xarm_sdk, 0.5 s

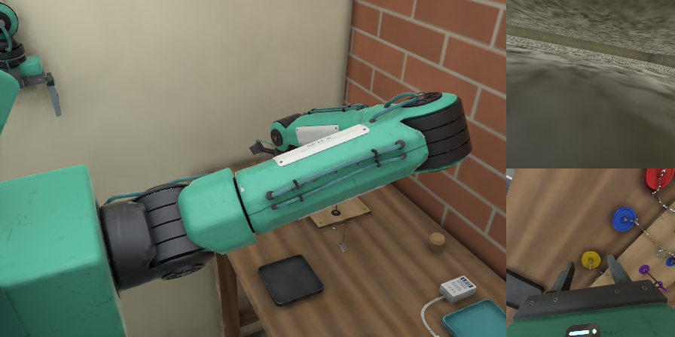R 344 -577 34, 0 0 -100, 74 -67 0, 64. L 576 -48 292, 0 0 -100, 0 -100 0, 110. Camera -412 -194 709, 78 -30 -55, -38 -93 -3
right.set_servo_cartesian([343.9, -576.7, 33.6, -179.9, 0.0, 47.7])
right.set_gripper_position(497)
left.set_servo_cartesian([576.0, -47.9, 292.3, -179.9, 0.1, 0.0])
left.set_gripper_position(850)

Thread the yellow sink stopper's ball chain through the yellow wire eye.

right.set_servo_cartesian([345.0, -577.0, 143.7, -179.5, 0.2, 47.9])
right.set_gripper_position(850)
left.set_servo_cartesian([575.9, -47.8, 292.4, -179.9, 0.1, 0.0])
